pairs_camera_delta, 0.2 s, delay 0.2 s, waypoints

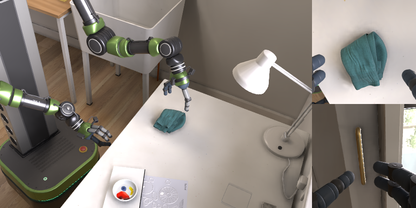R -213 161 1463, 88 35 -31, 4 -72 -70, 26, tips 0 -22 146, 12 21 146, -12 21 147. L 88 -19 1401, -5 71 70, 61 57 -54, 105, tips 0 62 146, 12 -61 146, -12 -61 147. Base. Camera 1191, 5 -71 -70

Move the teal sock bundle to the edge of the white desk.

R: position x=+18 y=+10 z=+1 rotation rx=-0.3 ry=+0.2 rz=-0.6 grip=+1 thumb thumb_x=+0 thumb_y=+1 thumb_z=+0 index index_x=+0 index_y=+0 index_z=+0 middle middle_x=+0 middle_y=+0 middle_z=+0 | L: position x=-1 y=+0 z=-1 grip=+1 thumb thumb_x=+0 thumb_y=+0 thumb_z=+0 index index_x=+0 index_y=+0 index_z=+0 middle middle_x=+0 middle_y=+0 middle_z=+0 | base forward=+0 left=+0 turn_left=+0.0
